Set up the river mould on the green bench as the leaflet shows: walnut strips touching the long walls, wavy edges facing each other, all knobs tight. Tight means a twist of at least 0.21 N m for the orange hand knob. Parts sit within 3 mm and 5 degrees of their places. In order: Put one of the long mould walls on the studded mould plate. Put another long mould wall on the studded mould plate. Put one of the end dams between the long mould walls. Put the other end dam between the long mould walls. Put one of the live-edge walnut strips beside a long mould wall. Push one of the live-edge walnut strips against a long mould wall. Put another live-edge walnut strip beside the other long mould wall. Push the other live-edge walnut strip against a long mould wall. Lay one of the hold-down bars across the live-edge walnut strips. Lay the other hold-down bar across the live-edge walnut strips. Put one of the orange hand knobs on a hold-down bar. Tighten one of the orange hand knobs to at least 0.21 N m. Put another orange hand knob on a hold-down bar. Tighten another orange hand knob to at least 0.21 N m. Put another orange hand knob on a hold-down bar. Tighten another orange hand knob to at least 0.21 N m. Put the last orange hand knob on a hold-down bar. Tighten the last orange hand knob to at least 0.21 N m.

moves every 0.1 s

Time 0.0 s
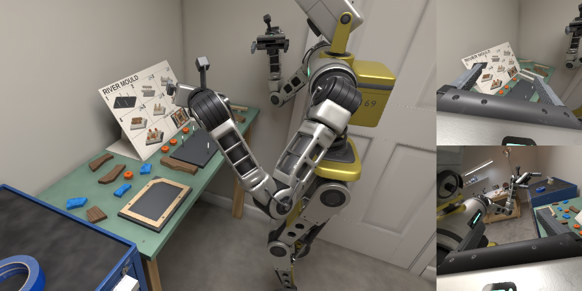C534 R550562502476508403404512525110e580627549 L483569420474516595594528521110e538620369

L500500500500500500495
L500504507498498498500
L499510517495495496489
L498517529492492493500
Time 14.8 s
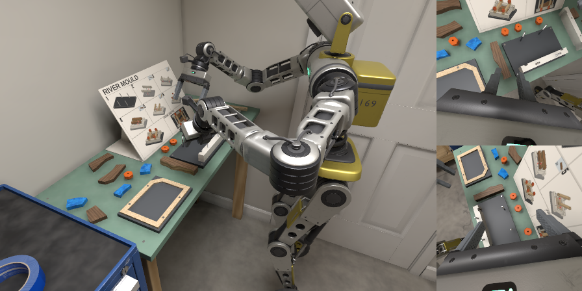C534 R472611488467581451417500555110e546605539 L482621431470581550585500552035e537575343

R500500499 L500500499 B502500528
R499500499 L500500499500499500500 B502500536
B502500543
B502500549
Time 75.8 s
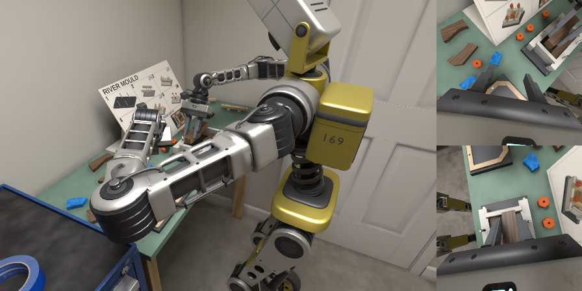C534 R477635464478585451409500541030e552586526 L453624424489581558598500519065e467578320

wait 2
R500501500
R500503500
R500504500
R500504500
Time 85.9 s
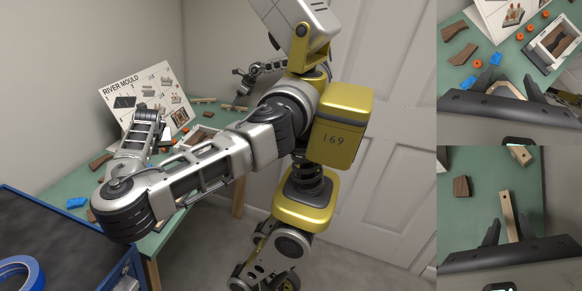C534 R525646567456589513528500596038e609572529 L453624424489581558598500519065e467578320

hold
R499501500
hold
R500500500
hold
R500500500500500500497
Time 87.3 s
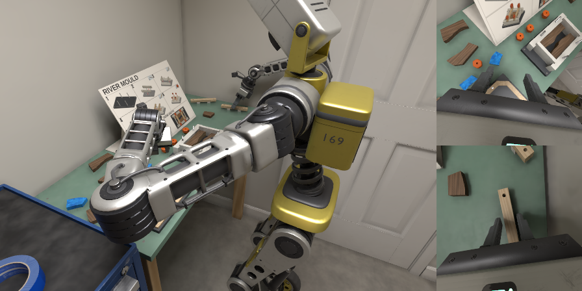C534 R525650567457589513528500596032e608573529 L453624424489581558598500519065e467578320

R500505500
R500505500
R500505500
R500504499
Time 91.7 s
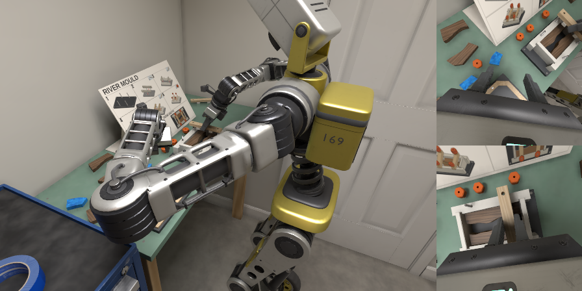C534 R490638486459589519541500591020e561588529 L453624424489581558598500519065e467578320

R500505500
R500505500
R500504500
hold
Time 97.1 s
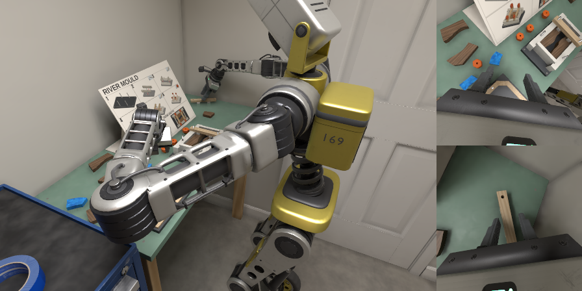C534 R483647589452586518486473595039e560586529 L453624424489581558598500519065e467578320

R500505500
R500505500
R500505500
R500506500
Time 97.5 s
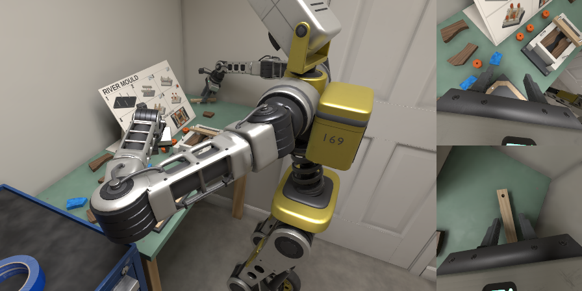C534 R483649589451586518486472595039e559587529 L453624424489581558598500519065e467578320

R500506500
R500505500
R500505500500500500497
R500505500
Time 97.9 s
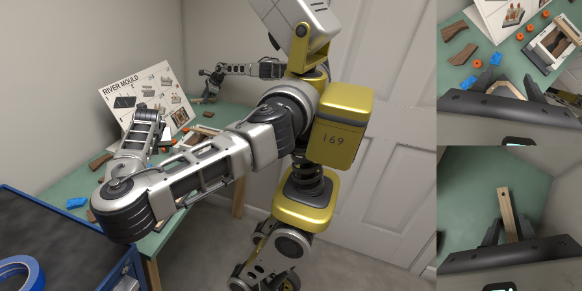C534 R483651589451586518486472595036e558588528 L453624424489581558598500519065e467578320

R500504500
hold
hold
R500502500500500500463
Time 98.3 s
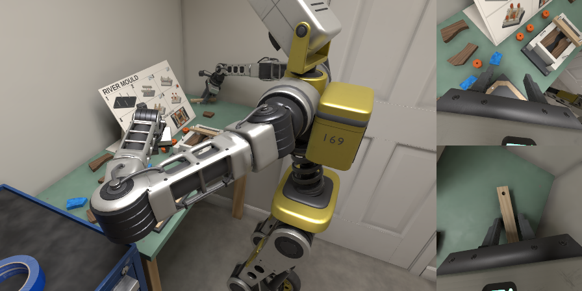C534 R483652589451586517486473595024e557588528 L453624424489581558598500519065e467578320

hold
hold
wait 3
R500490499
R501479495
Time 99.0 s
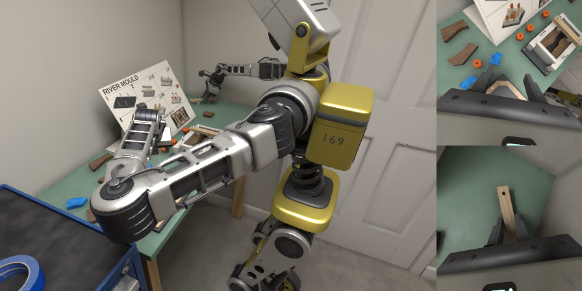C534 R483651588451586518486473595023e559588528 L452624424489581558598500519065e467578320

R504479486500502500500
R507486475500505500500
R509490469500505500500e536486508
R510491461499506500500
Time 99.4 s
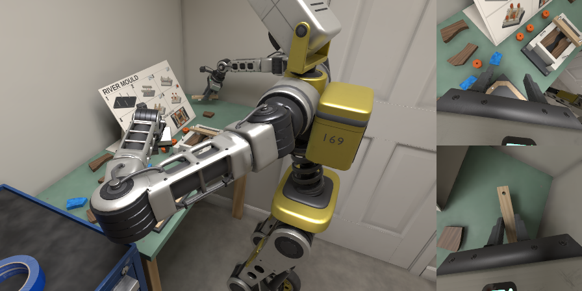C534 R486643579453585521491472596023e573582533 L453624424489581558598500519065e467578320

R510492453499508500500
R509492448499508500500
R507492447499508500500
R505492448500508500500
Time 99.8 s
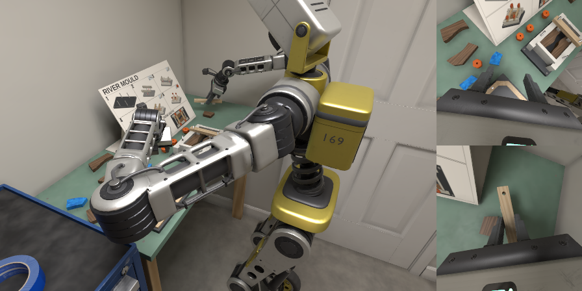C534 R491640558455586526503472596023e585578534 L453624424489581558598500519065e467578320

R502492448500508500500
R500493447499507500500
R498493447499507500500
R496493447500507500500
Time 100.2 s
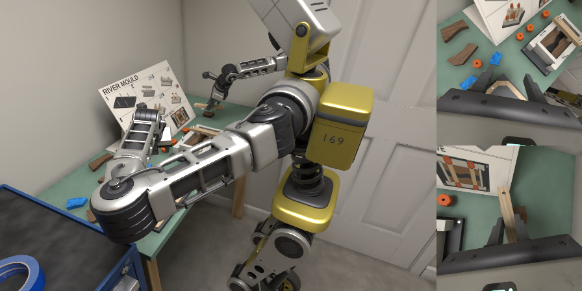C534 R492636534458585531514473595023e585579534 L453624424489581558598500519065e467578320

R494494448500507499500e472506500
R492494448499507499500e466506499
R491494448499507500500e461508496
R491494448500506500500e457509493
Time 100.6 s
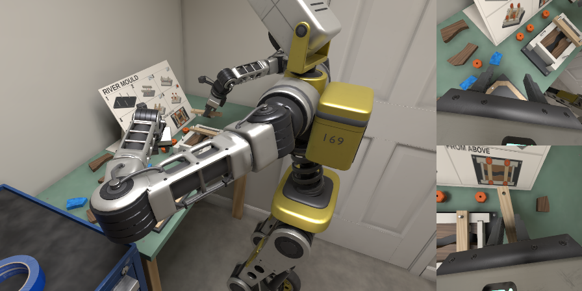C534 R490634511462586534524473593023e570582532 L453624424489581558598500519065e467578320

R490494448500506500500e451508488
R488495448500506500500
R488495449500506500500
R488495449500506500500e447498475
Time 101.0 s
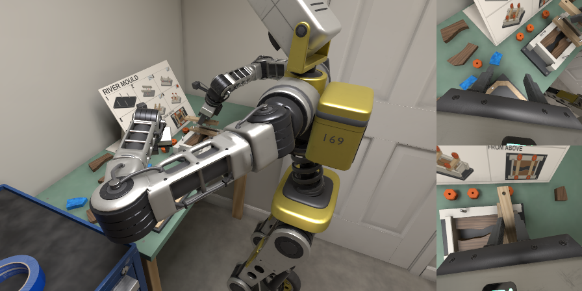C534 R486631488465586538532473591023e548586524 L452624424489581558598500519065e467578320

R487495450499505500500e447484472
R488498455500505500500e453479472
R490503463500504500500e463483473
R494509477499502500500e478487482
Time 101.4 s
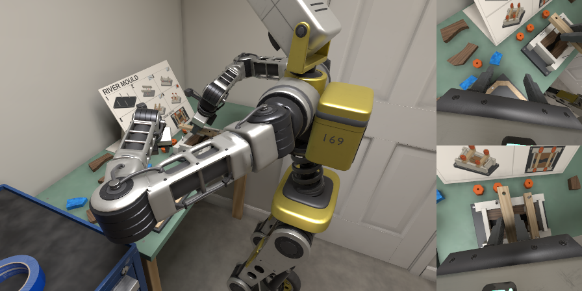C534 R481631468468585541539472588023e528579511 L452624424489581558598500519065e467578320

R498514491499501500500e492496493
R500511499
hold
R500501500
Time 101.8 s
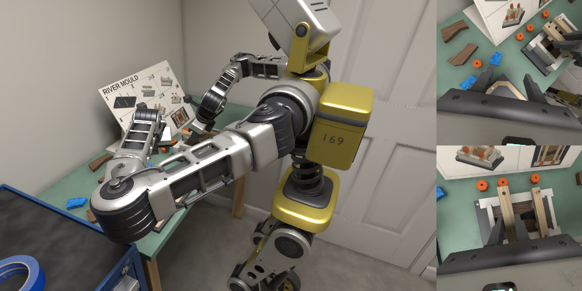C534 R481635466468586541540473588023e526578509 L453624424489581558598500519065e467578320

hold
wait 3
R500501501
R500503501
R500504500
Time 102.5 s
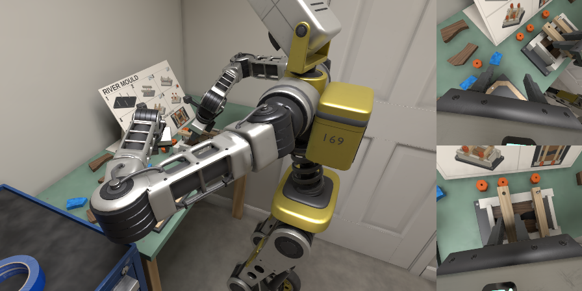C534 R481636466468586541540473588023e526579509 L453624424489581558598500519065e467578320

R500504500
R500504500
R500504500
R500504500
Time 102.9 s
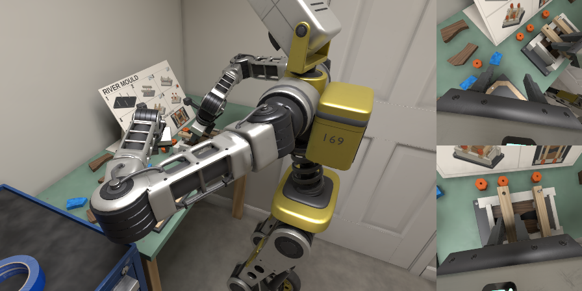C534 R481637466468586541540473588023e526580509 L453624424489581558598500519065e467578320

R500504500
R500504500
hold
hold
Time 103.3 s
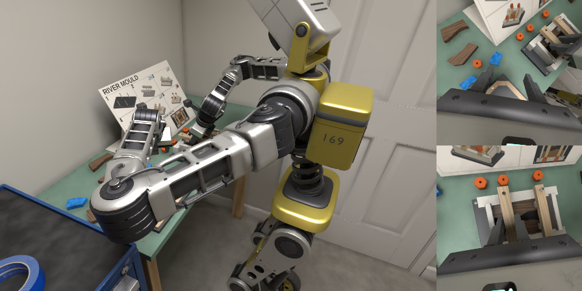C534 R481639466468586541540473588023e526581509 L453624424489581558598500519065e467578320

hold
R500504500
R500508500
R500509500
R500507500
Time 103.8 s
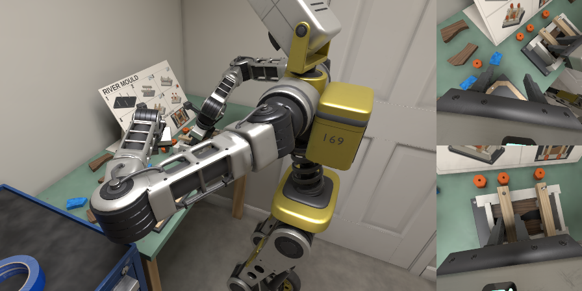C534 R481642466468586541540473588023e527582509 L453624424489581558598500519065e467578320

R501504500
hold
hold
hold
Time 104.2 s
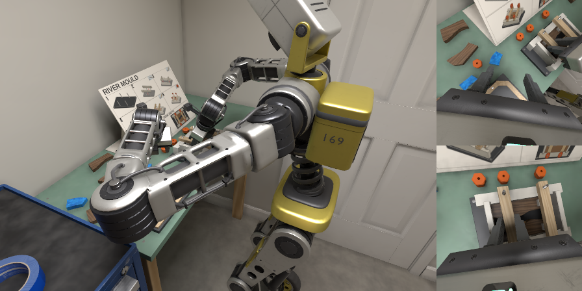C534 R481643466468586541540473588023e527583509 L453624424489581558598500519065e467578320

R500500500500500500511
hold
hold
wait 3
R500489500
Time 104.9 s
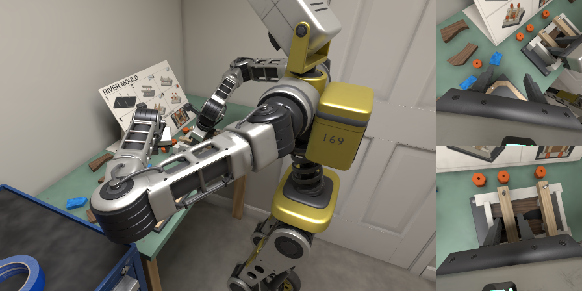C534 R481643466468586541540473588034e527583509 L453624424489581558598500519065e467578320

R499477501
R497469508499497500500
R494468518497494500504
R490482530494490501500
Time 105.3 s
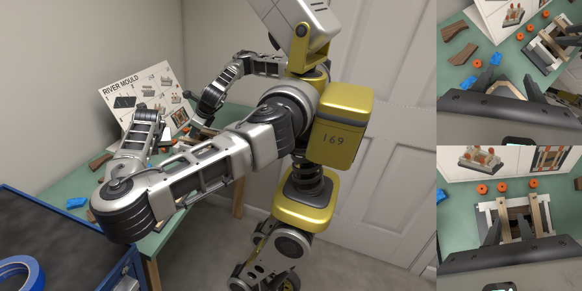C534 R479631470467587537536475590034e530576514 L452624424489581558598500519065e467578320

R487500540492487502507
R486511545491485502500
R486515545491485502500
R486515543491485502500
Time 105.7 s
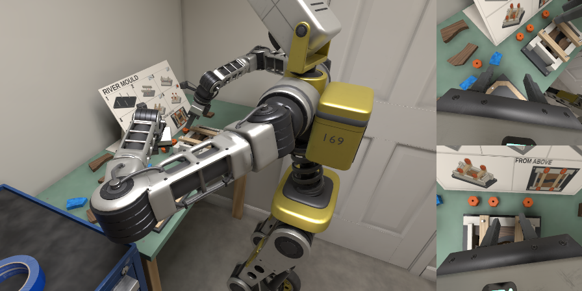C534 R473633488459589518516488598041e549576527 L453624424489581558598500519065e467578320

R487516541492486502504
R490517536493488502500e521502507
R492518528495490502500
R495517515497494501500
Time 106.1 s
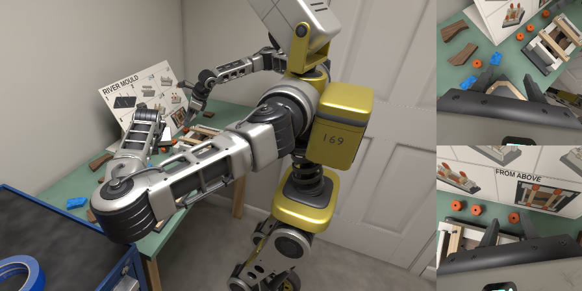C534 R467641504455589500498499600045e558577530 L453624424489581558598500519065e467578320

R499516505
R500510500
R500505499
hold
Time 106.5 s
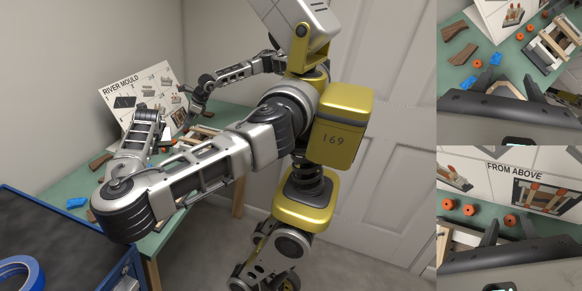C534 R467645505455589498496500600045e558580530 L453624424489581558598500519065e467578320

hold
hold
R500501500
R500503500
R500505500500501500497
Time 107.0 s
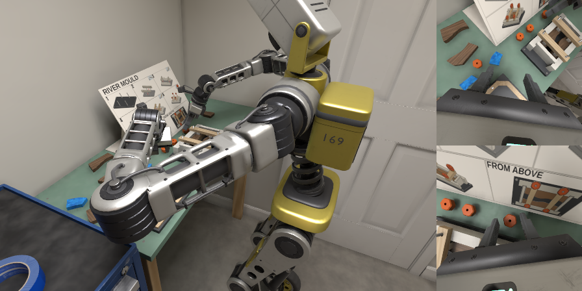C534 R467646505455589498496500600043e558580530 L453624424489581558598500519065e467578320

R500506500
R500506500
R500506500
R500506500
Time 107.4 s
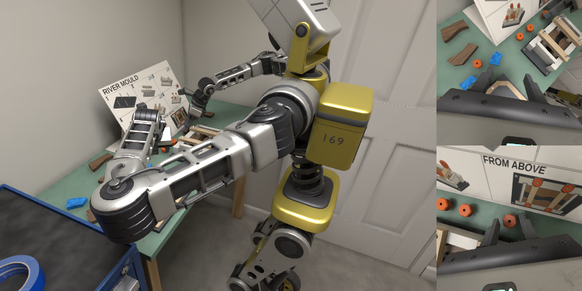C534 R467649505455589499497500600042e557581529 L453624424489581558598500519065e467578320

R500506500
R500505500500500500497
R500505500
R500506500
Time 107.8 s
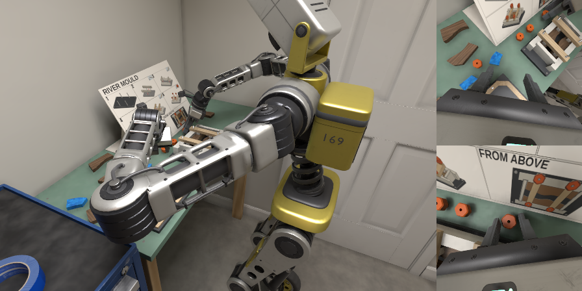C534 R467651505455589499497500600039e557582529 L453624424489581558598500519065e467578320

R500506500
R500504500
hold
hold
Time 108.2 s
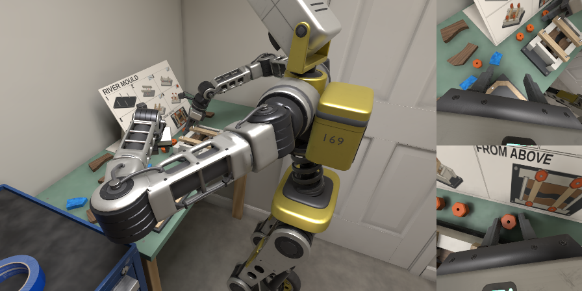C534 R467653505455589499497500600039e557583529 L453624424489581558598500519065e467578320

R500500500500500500461
hold
hold
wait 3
R500490500
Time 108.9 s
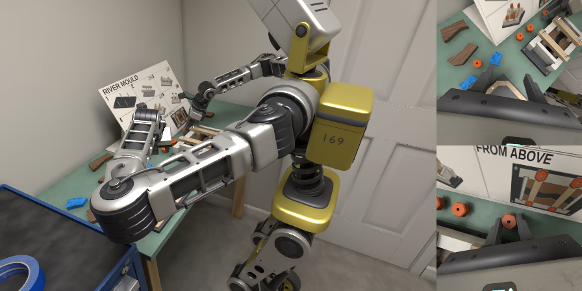C534 R467653505455589499497500600029e557583529 L453624424489581558598500519065e467578320

R500479499
R501469498
R504463495
R510465487
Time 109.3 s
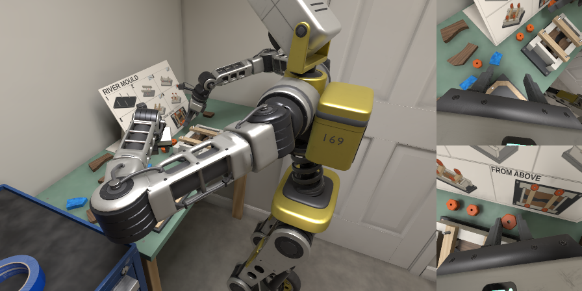C534 R468640504455589499497500600029e559578530 L452624424489581558598500519065e467578320

R516473478e508485504
R517483475500499500500
R516492477
R511500484
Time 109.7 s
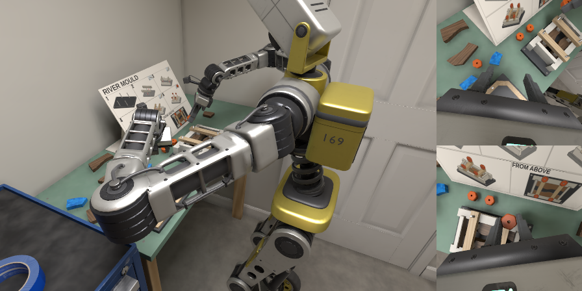C534 R475632494455589498496500600029e562574532 L453624424489581558598500519065e467578320

R506504491
R502505496
R500504499
hold
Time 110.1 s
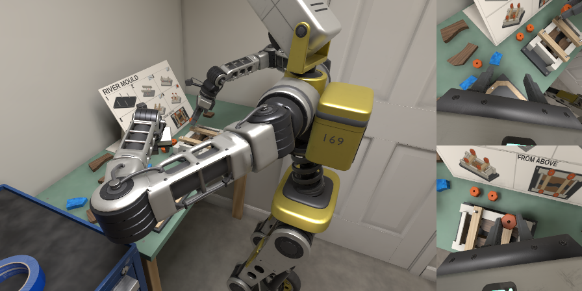C534 R477634492455589498496500600029e562575532 L453624424489581558598500519065e467578320

hold
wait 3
R500501500
R501503500
R501504499
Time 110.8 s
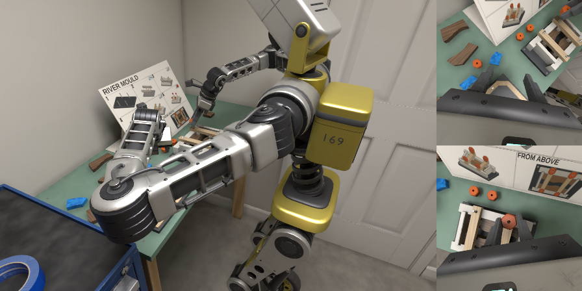C534 R477635492455589498496500600029e562575532 L453624424489581558598500519065e467578320

R501504500
R500504500
R500504500
R500504500
